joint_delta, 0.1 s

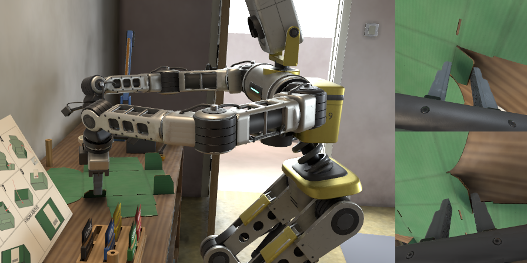R joints 82 27 -80 63 -83 82 -149, 562 -116 758, -2 33 -94, 6 -94 -33, 30. L joints 86 34 -89 74 -79 74 -138, 545 134 757, 3 -33 -94, -7 94 -33, 30. Torso joints 231. Base. Camera 503 1253 1203, -18 -95 -26, -98 17 5

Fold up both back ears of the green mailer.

R484486537499543477499499 L483485537496537468498499 B500500500
